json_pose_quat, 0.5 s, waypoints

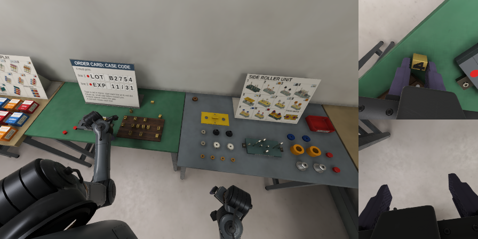R 350 -100 922, 0 0 -100, 0 -100 0, 94. L 183 603 884, 0 0 -100, 28 96 0, 27. Base. Head 42 59. Camera 211 46 1666, 39 35 -85, 67 -74 0
{"right": {"position": [0.350, -0.100, 0.922], "rotation": [0.000, -1.000, 0.000, 0.000], "gripper": 0.094}, "left": {"position": [0.183, 0.603, 0.884], "rotation": [0.001, 0.142, 0.990, -0.001], "gripper": 0.027}, "base": [0.000, 0.000, 0.000], "head": [0.734, 1.021]}

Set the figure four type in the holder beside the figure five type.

{"left": {"position": [0.182, 0.604, 0.894], "rotation": [0.001, 0.138, 0.990, -0.001], "gripper": 0.000}, "head": [0.731, 1.022]}
